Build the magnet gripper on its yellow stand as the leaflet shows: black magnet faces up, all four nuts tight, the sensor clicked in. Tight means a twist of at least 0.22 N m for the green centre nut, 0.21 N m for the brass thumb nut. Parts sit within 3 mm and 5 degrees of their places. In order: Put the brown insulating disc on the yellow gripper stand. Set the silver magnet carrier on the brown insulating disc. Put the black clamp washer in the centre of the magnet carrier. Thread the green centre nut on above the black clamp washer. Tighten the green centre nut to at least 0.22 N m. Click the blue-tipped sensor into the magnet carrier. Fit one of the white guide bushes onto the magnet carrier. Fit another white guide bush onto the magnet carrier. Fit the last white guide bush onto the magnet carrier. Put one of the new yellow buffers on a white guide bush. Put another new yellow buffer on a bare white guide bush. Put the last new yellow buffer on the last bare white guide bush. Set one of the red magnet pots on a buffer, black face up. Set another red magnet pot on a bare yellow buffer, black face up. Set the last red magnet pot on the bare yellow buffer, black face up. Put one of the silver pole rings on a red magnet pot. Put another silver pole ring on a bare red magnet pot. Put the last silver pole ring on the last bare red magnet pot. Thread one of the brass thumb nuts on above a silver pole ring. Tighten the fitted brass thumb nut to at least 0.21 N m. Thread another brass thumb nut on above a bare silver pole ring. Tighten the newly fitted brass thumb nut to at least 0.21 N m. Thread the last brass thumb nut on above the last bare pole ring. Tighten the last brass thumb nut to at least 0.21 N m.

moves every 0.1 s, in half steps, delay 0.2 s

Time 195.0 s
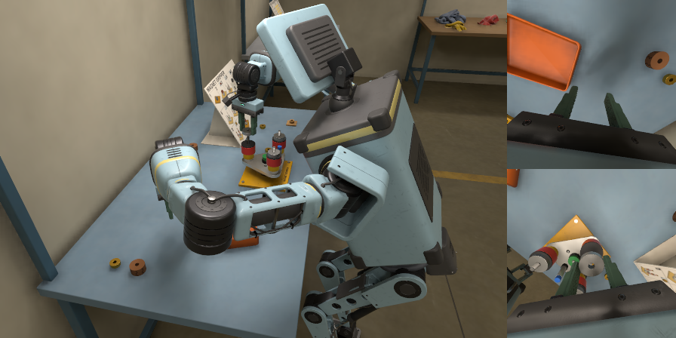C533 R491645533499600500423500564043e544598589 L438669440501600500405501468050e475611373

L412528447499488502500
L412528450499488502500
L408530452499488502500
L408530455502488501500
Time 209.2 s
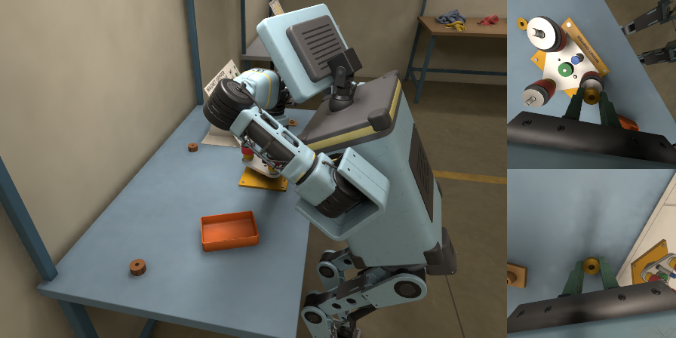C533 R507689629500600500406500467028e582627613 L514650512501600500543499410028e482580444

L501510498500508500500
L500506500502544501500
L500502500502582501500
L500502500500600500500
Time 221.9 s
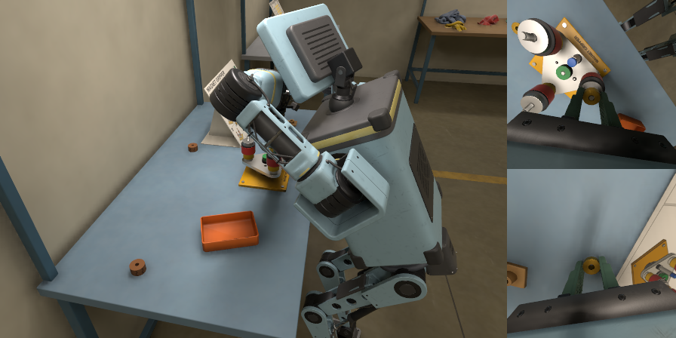C533 R507689629500600500406500467028e582627613 L514653512500600500527500404029e484577444

L500500500500612500500
L500498500500610500500
L500498500500612500500
L500498500500612500500
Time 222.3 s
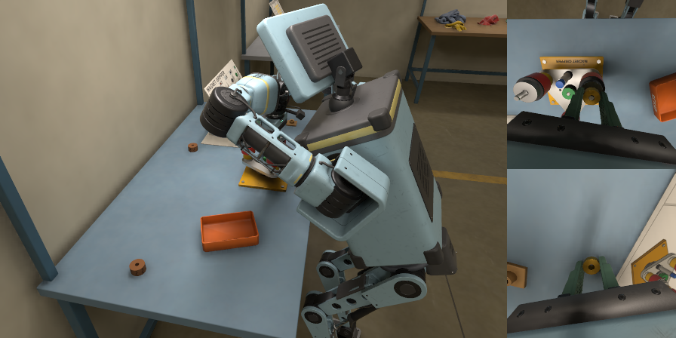C533 R507689629500600500406500467028e582627613 L514653512500600500447500415029e478587445

L500498500500610500500e489528504
L500498500500610500500
L500498500500612500500
L500498500500610500500e490526502
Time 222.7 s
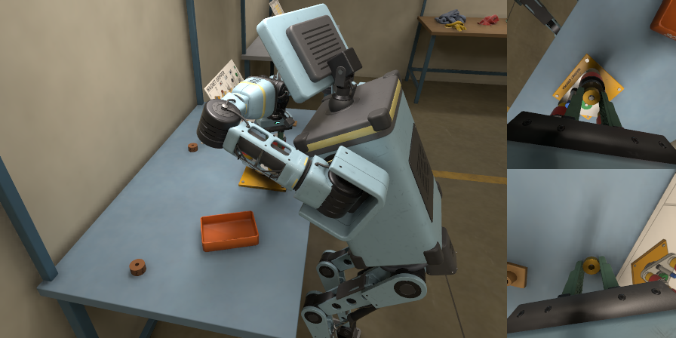C533 R507689629500600500406500467028e582627613 L514653512501600500400501492029e474596446

L500498500500608500500e496512502
L500498500500608500500
L500498500500610500500e495520503
L500498500502610501500
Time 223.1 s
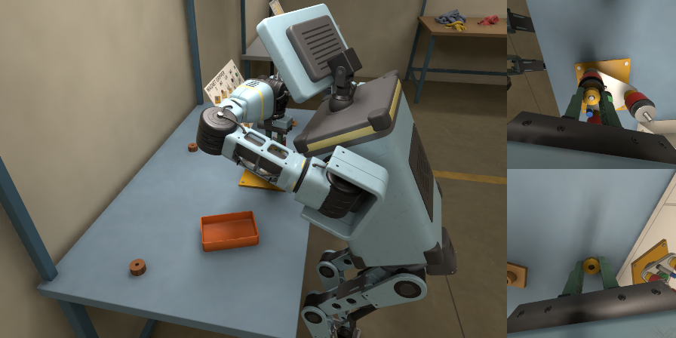C533 R507689629500600500406500467028e582627613 L514653512501600500420501560029e473599447

L500498500502610501500
L500498500500610500500e496520505
L500498500500612500500
L500498500502612501500
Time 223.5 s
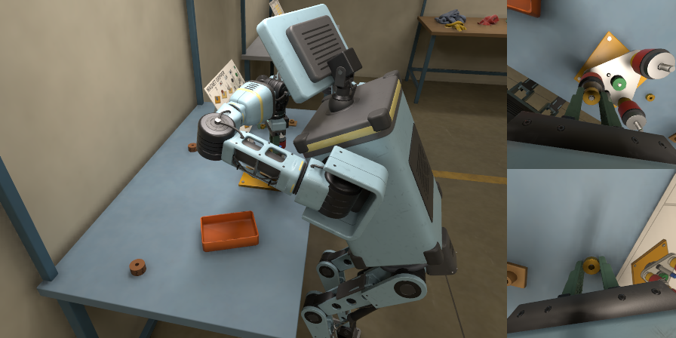C533 R507689629500600500406500467028e582627613 L514653512501600500499500600029e472606448

L500498500500610500500
L500498500500612500500e496520502
L500498500501612498500
L500498500500612500500
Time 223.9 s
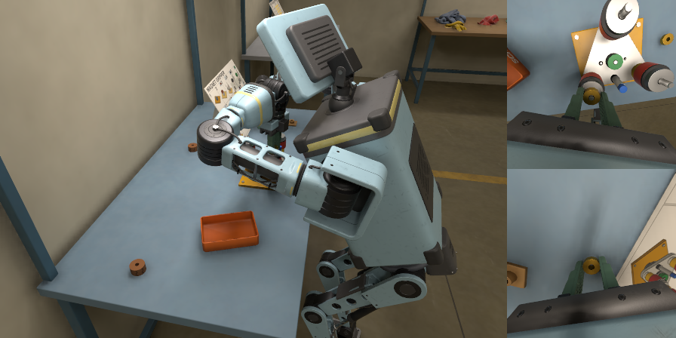C533 R507689629500600500406500467028e582627613 L514653512500600500566500575029e471610449

L500498500500610500500e501514506
L500498500501606498510
L500498500501570498507
L500498500500526500500
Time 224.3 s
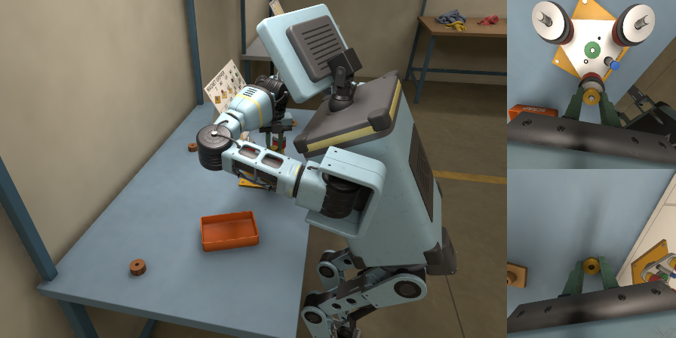C533 R507689629500600500406500467028e582626613 L514653512501600500600499491029e471615450

hold
L500502500500494500500e500492497
L500502500500458500500e500464490
L500500500500416500500e503452487
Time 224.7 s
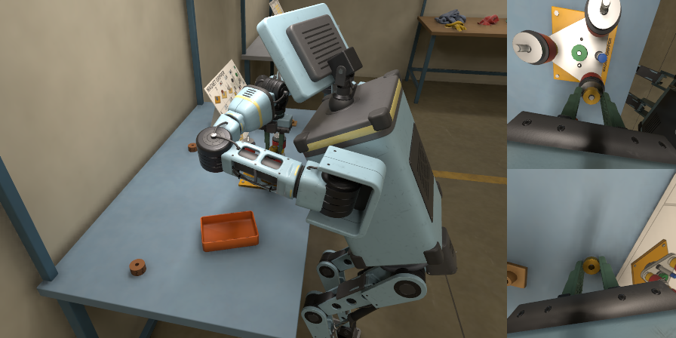C533 R507689629500600500406500467028e582626613 L514653512501600500596499470036e471615450

L500500500500394500500
L500500500498388499500
L500498500500390500500
L500500500500388500500e503474493
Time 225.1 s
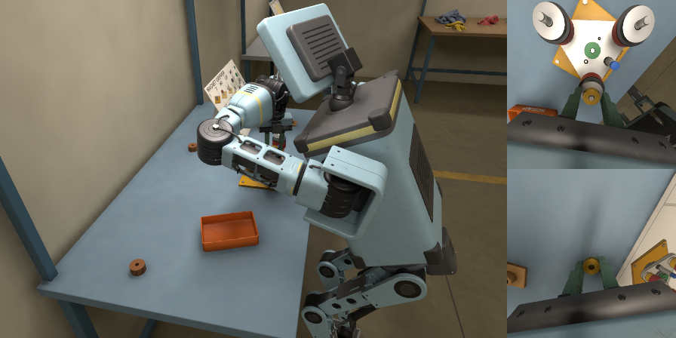C533 R507689629500600500406500467028e582626613 L514653512500600500595500532036e471607449

L500500500501388498500
L500500500500388500500
L500500500498392499500e507474495
L500500500500392500500
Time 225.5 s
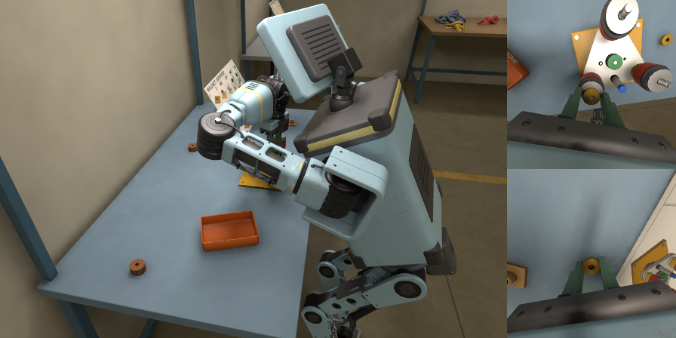C533 R507689629500600500406500467028e582627613 L514653512500600500549500587036e472603448

L500498500500392500500e504484495
L500500500501392498500
L500500500500390500500
L500500500500388500500
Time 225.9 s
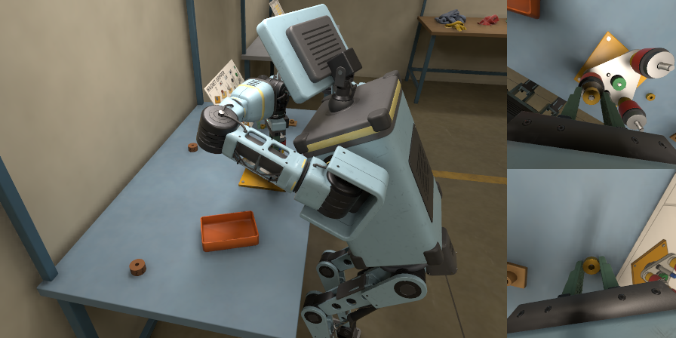C533 R507689629500600500406500467028e582627613 L514653512500600500471500596036e473598447

L500500500500388500500e512466494
L500500500500388500500
L500500500500390500500
L500500500500390500500
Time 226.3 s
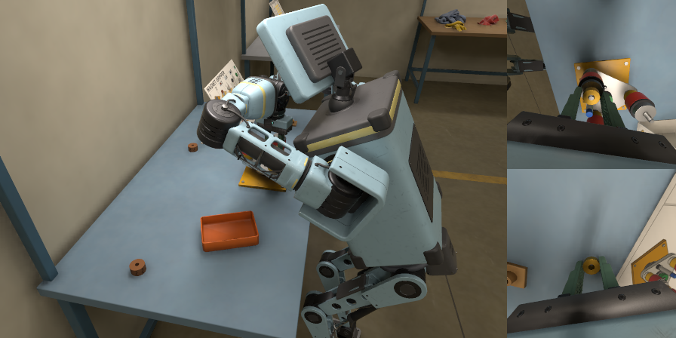C533 R507689629500600500406500467028e582627613 L514653512501600500405501533036e476591446

L500500500500388500500e518462494
L500500500500390500500
L500500500500390500500
L500500500500390500500e525462494
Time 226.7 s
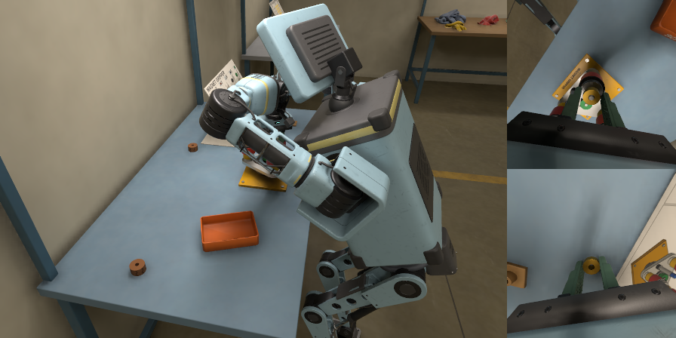C533 R507689629500600500406500467028e582626613 L514653512500600500412500452036e480583445

L498500499500388500500
L500500500500388500500
L500500500500390500500
L500500500500392500481e536458500
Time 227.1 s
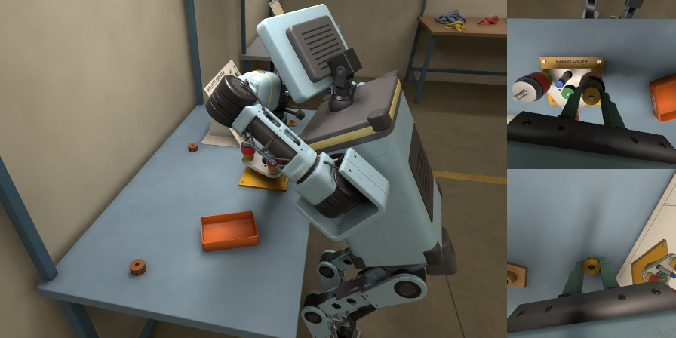C533 R507689629500600500406500467028e582627613 L514653512500600500477500403036e486575444

L501498498500426500500
L501498498500470500500e501498498
L500500500
hold
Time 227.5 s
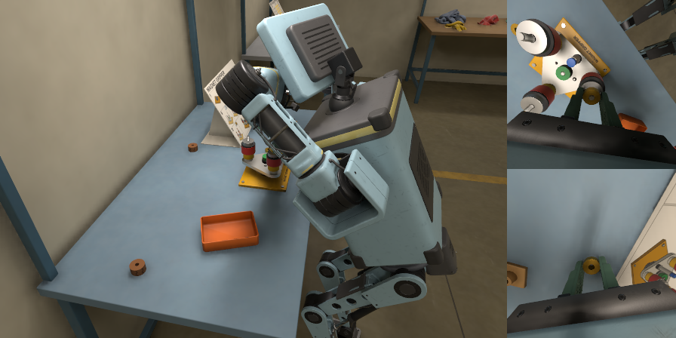C533 R507689629500600500406500467028e582626613 L514653512500600500538500407029e491570444

hold
hold
hold
L501500498500546500500e456550501
L500500500500592500500e435580502
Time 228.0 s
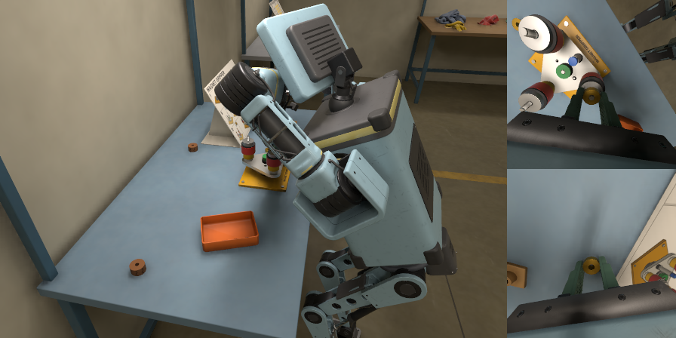C533 R507689629500600500406500467028e582627613 L514653512500600500540500408029e490571444

L500500500500610497500
L500500500500612497500
L500500500500610500500
L501500498500610500500
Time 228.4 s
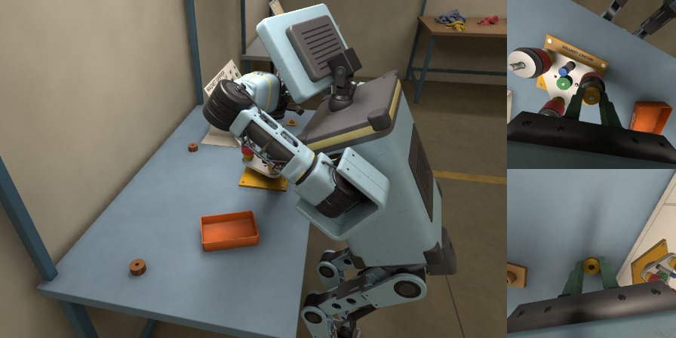C533 R507689629500600500406500467028e582627613 L514653512500600500486500401029e480582445

L501500498500612500500
L501500498500612500500e488528503
L501500498500612500500
L501498498500612500500
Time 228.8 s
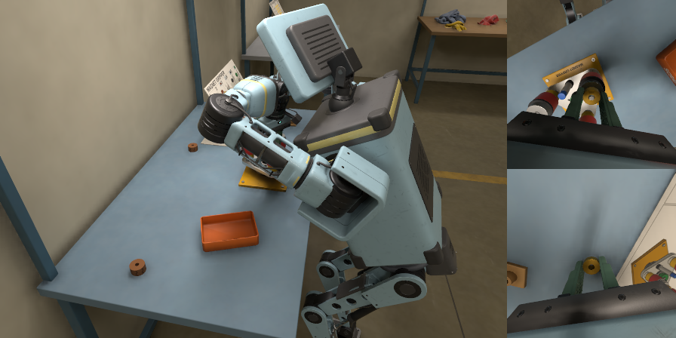C533 R507689629500600500406500467028e582627613 L514653512501600500412501452029e475592446

L501498498500610500500
L500498497500612500500e492524504
L498498499500610500500e497510503
L498498499500606500500
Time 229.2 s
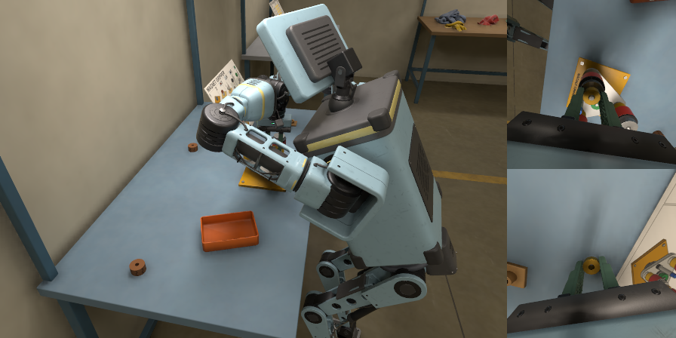C533 R507689629500600500406500467028e582627613 L514653512501600500406501533029e473599447

L498498499500608500500
L498498499500610500500e495522503
L498498499502610501500
L498498499502612501500
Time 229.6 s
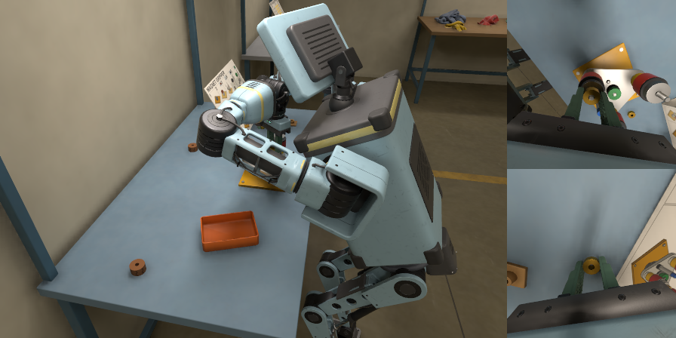C533 R507689629500600500406500467028e582626613 L514653512501600500450501587029e472602448

L498498499500612500500
L499498502500610500500e496516502
L499498502502612501500
L499498502502612501500
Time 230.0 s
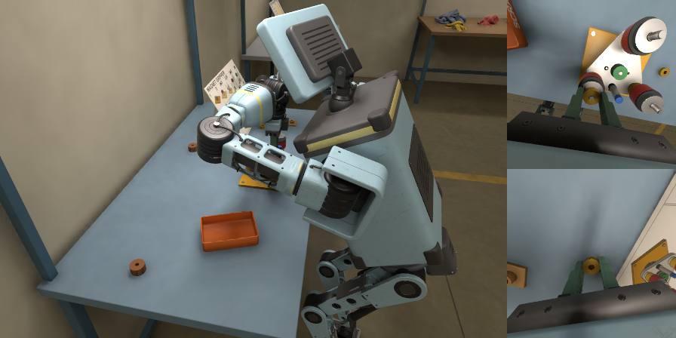C533 R507689629500600500406500467028e582626613 L514653512501600500540500592029e471608449

L499498502500612500500
L499498502500610500500
L499498502500610500500
L499498502500606500510
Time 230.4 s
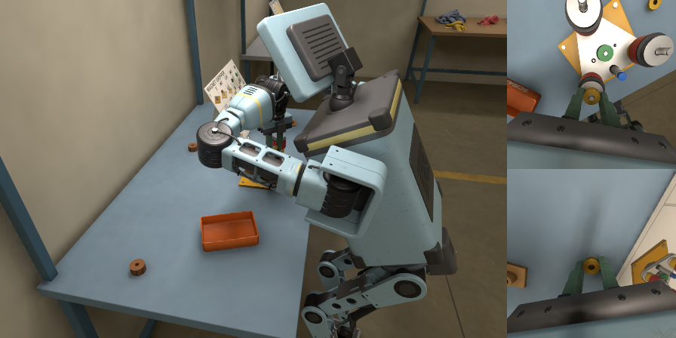C533 R507689629500600500406500467028e582626613 L514654512500600500595500531029e471613450

L500498503501570498507
L502498501501526498500
hold
L502498501500500500500
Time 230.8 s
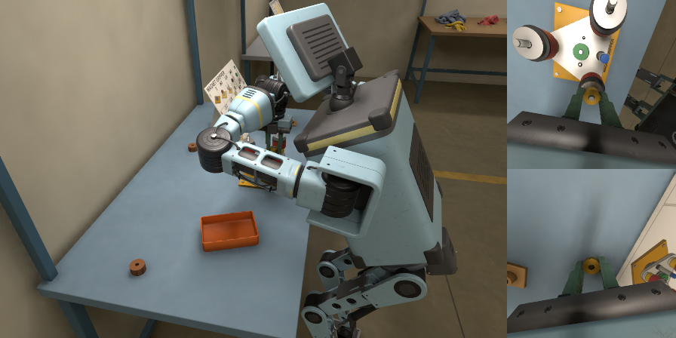C533 R507689629500600500406500467028e582626613 L514654512501600500596499472029e471616451

hold
L500500500500494500500
L500502500500458500500e499482494
Re500502500 L500502500500416500500e501452486
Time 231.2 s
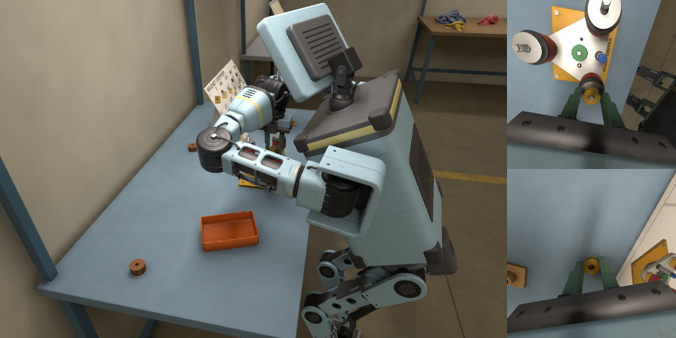C533 R507689629500600500406500467028e582626613 L514653512501600500596499471036e471616451

L500500500500394500500
L500498500500388500500e503464490
Re500494500 L498500499500388497500
L498498499501388498500
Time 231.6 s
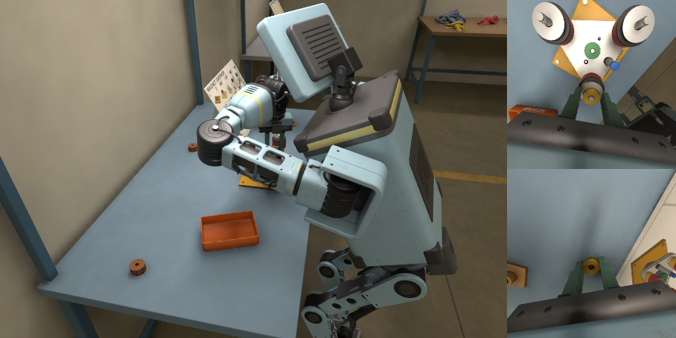C533 R507689629500600500406500467028e582626613 L514653512500600500598500522036e471609449

L500500500500388500500
L500502500498390499500e507472495
L502500501500392500500
L500498500500394500500
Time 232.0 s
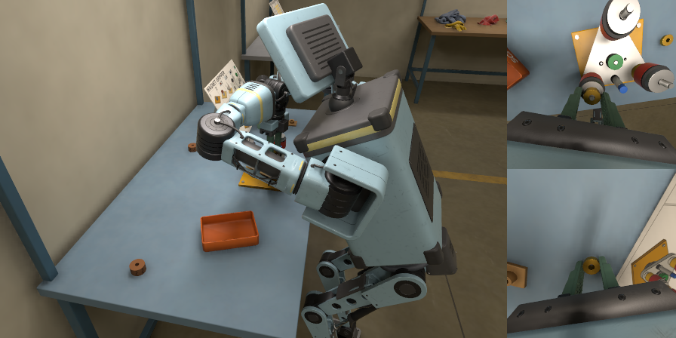C533 R507689629500600500406500467028e582626613 L514653512500600500549500587036e472603448

L500500500500392500500e503490497
L500500500500390500500
L500500500500390500500
L500498500500390500500
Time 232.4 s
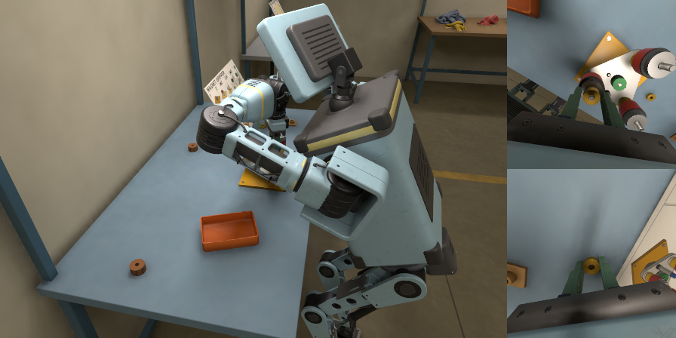C533 R507689629500600500406500467028e582626613 L514653512501600500470500595036e473598447

L500500500500388500500e511468493
L500500500500388500500
L500500500500390500500
L500500500500390500500e517464495
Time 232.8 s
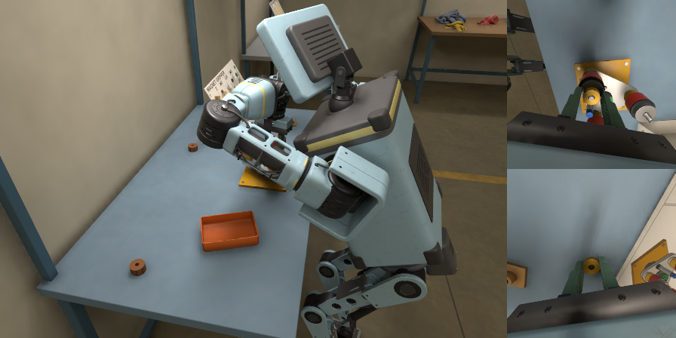C533 R507689629500600500406500467028e582626613 L514653512501600500405501532036e476591446

L500500500500388500500
L500500500500388500500
L500500500500390500500
L500500500500390500500e527458496
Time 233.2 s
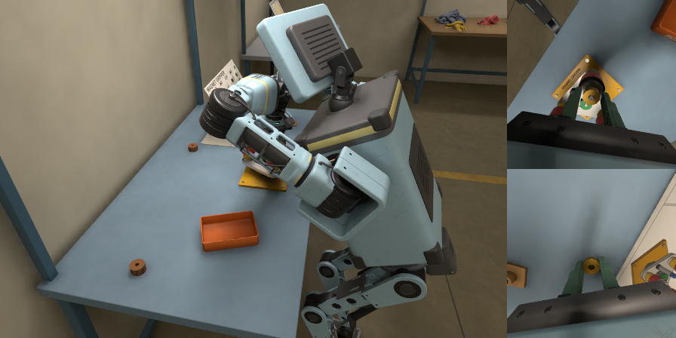C533 R507689629500600500406500467028e582626613 L514653512501600500413500451036e480584445

L500500500500390500500
L500500500500390500500
L498500499500388500500
L498500499500392500481
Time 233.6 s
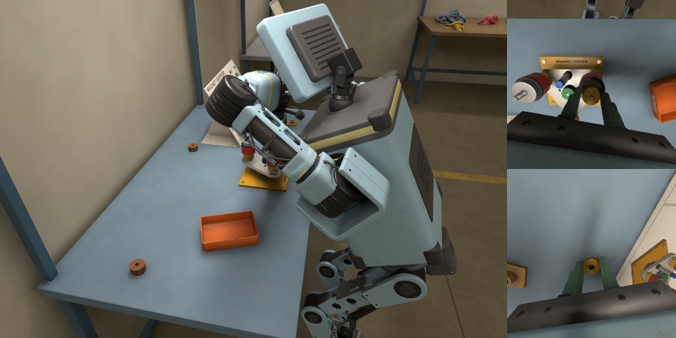C533 R507689629500600500406500467028e582626613 L514653512501600500477500403036e485576444

L500500500500426500500
L500498500500470500500
Le496506499
hold
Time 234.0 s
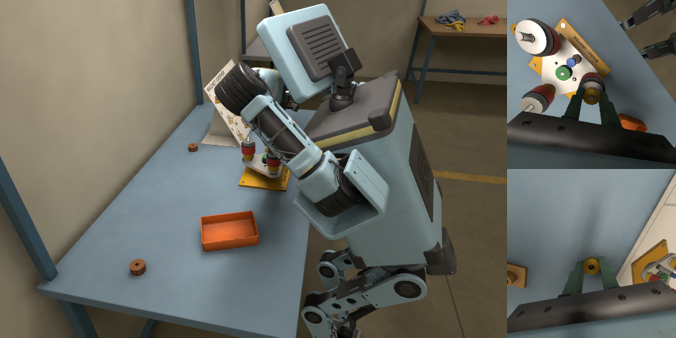C533 R507689629500600500406500467028e582626613 L514653512500600500538500407029e490571444

hold
hold
hold
hold
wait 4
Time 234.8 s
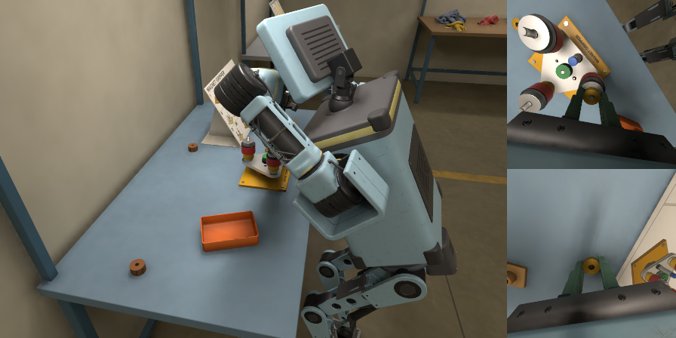C533 R507689629500600500406500467028e582626613 L514653512501600500540500408029e489571444

L503498500500546500500e456550501
L500498500500590500500e436578503
L500496500500606497500
L501496498500608500500
L501496498500610500500
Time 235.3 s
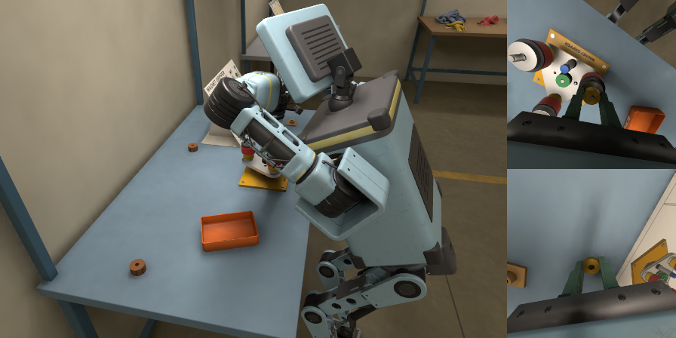C533 R507689629500600500406500467028e582626613 L514654512501600500488500401029e480583445

L501496498500610500500
L501496498500610500500
L501496498500608500500
L501496498500608500500e491526505
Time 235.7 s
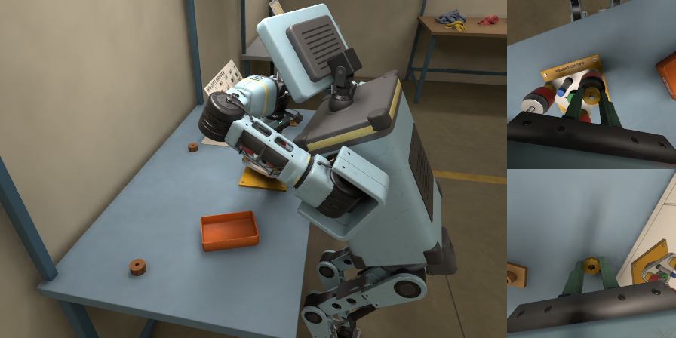C533 R507689629500600500406500467028e582626613 L514654512500600500419500441028e476591446

L501496498500610500500
L500496497500610500500
L500496497500608500500
L500496497500606500500e496514502
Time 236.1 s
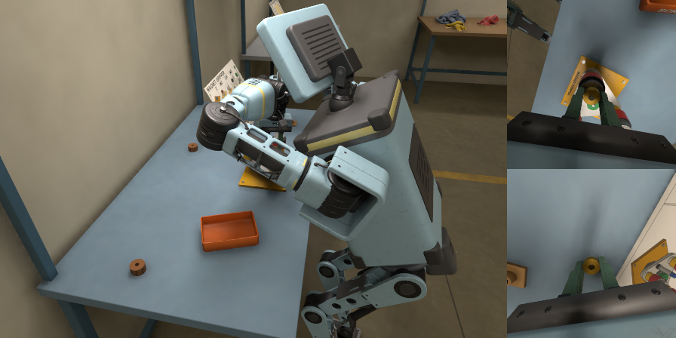C533 R507689629500600500406500467028e582626613 L514654512501600500402501519028e474598447

L500496497500604500500e499506502
L498496499500604500500
L498496499500608500500
L498496499502610501500e496520505
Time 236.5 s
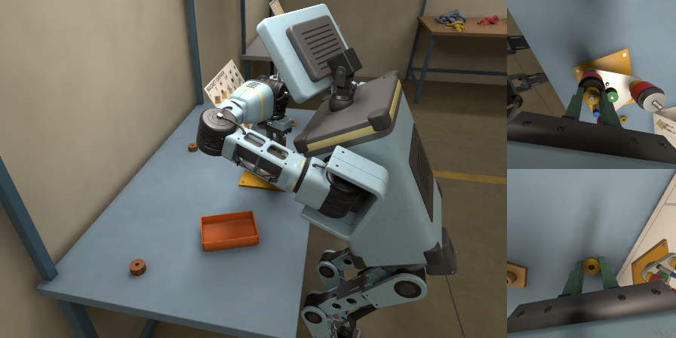C533 R507689629500600500406500467028e582626613 L514654512501600500436501577028e473600447

L498496499502608501500
L498496499502608501500
L497496500502608501500
L497496500502610501500
